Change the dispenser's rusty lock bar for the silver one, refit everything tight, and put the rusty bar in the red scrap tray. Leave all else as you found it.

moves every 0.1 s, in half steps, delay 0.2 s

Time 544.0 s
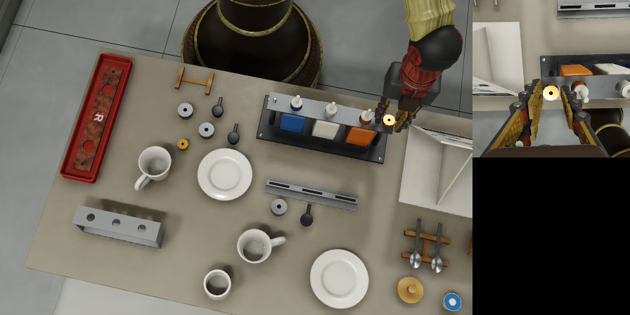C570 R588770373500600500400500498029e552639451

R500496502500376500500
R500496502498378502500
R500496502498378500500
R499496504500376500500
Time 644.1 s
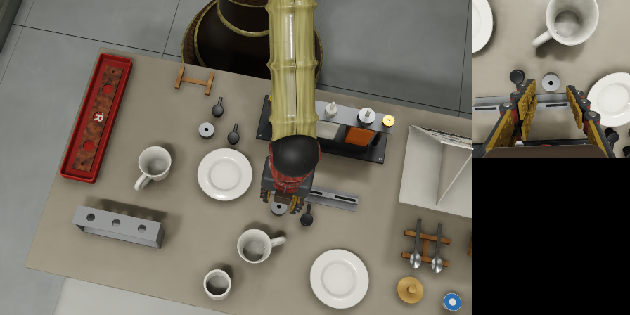C570 R531789334500600500402500522047e525666426

hold
hold
hold
R499504504
R499514504
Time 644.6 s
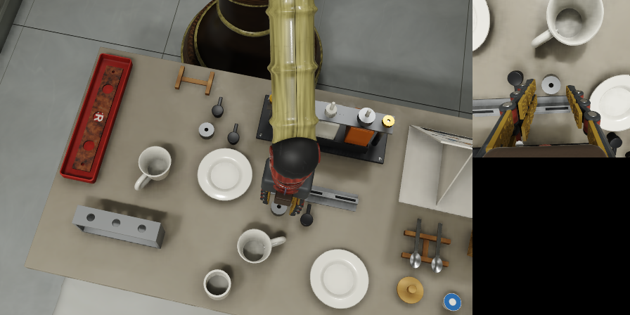C570 R531792334500600500402500522047e525668426

R499530504
R500536502
R499534504
R500522502
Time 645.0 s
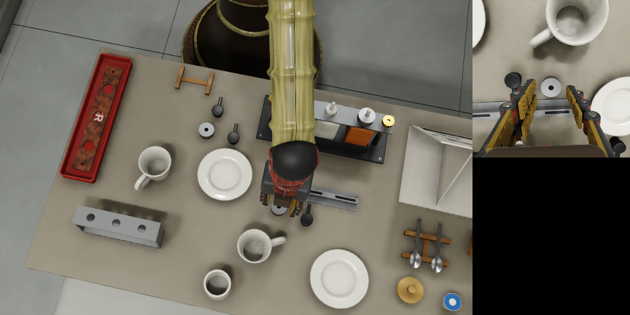C570 R531796334500600500402500522047e525671425

R499510504
hold
hold
R499494504500498500481
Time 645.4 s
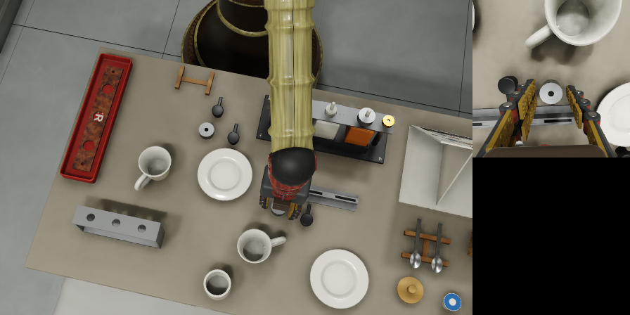C570 R531801334500600500402500522047e525675424

hold
hold
hold
hold
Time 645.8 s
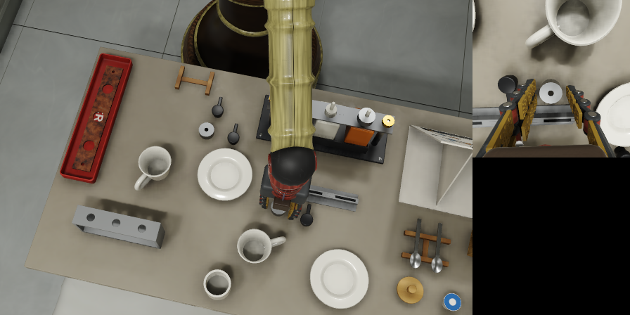C570 R531801334500600500402500521047e525675424

hold
hold
hold
hold
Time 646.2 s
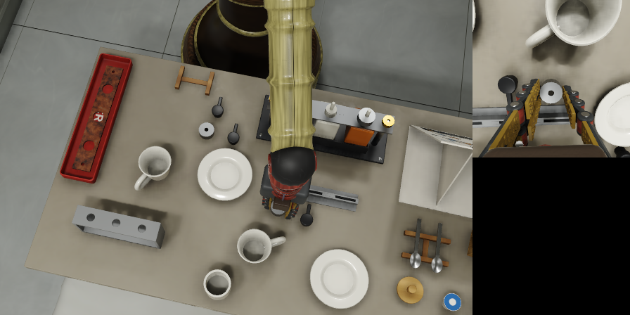C570 R531801334500600500402500521034e525675424

R500496502500500500494
hold
hold
hold
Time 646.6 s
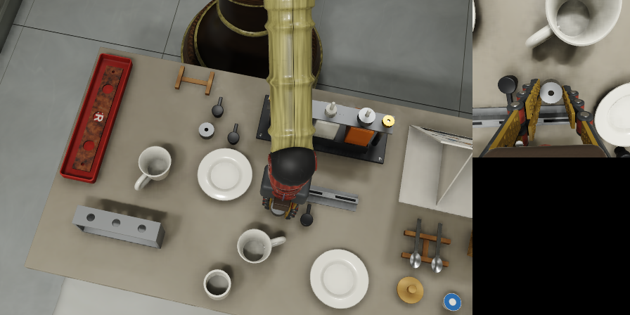C570 R531801334500600500402500521034e525675423

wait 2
R499488504
R499476504498498500500
R499456504498482500500
R499442504500460500500
R500424502500432500500
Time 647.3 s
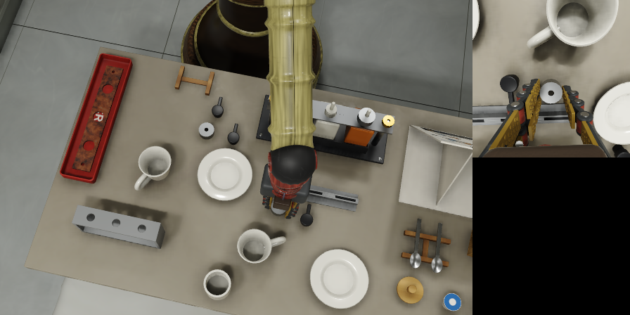C570 R531797334500600499401500516034e525671425

R501412504502410500500
R501402504502396500500
R503402507502390500500
R509410516500388500500
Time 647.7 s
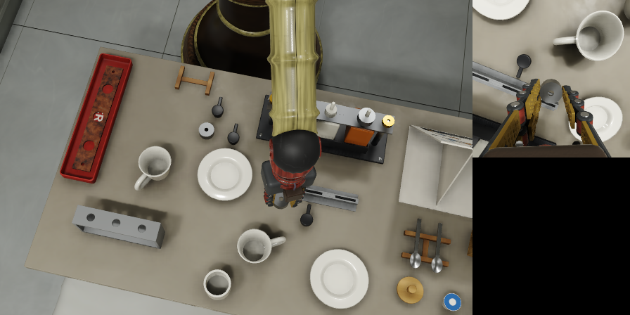C570 R531781334500600499409500458034e525661428

R516422530500388500500
R525438548500390502500
R533452560502390502500
R542466574502388500500
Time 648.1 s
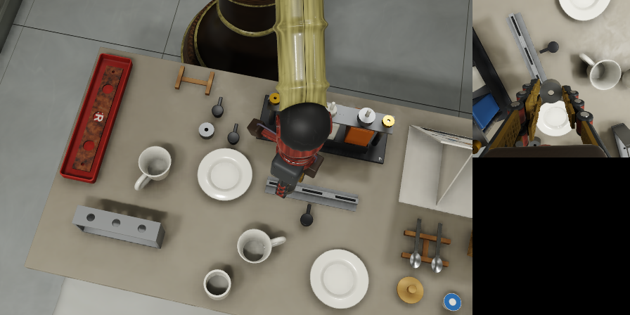C570 R534765339500600499467499406034e526649435

R547474581502388500500
R550478586500388500500
R550478588502388500500
R550478588502390500500
